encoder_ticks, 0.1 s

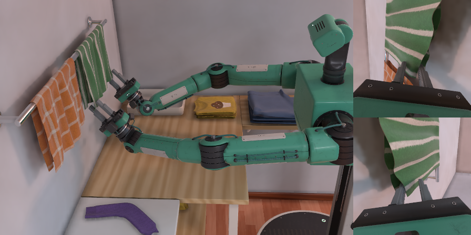R joints 86 16 -101 46 -63 -68 57, 921 -178 1138, 64 -2 77, -77 0 64, 32. L joints 86 4 -106 38 -58 -70 57, 919 79 1129, 63 -1 77, 77 -1 -63, 29. Torso joints 528. Base. Camera 462 1288 1807, 11 -85 -51, -99 -9 -6
3026,2227,893,2574,1332,1272,2700,32,3028,2099,837,2484,1387,1249,2691,29,528,0,0,2048

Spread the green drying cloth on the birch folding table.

3027,2226,894,2573,1333,1273,2700,23,3028,2098,837,2483,1387,1250,2691,20,528,0,0,2048
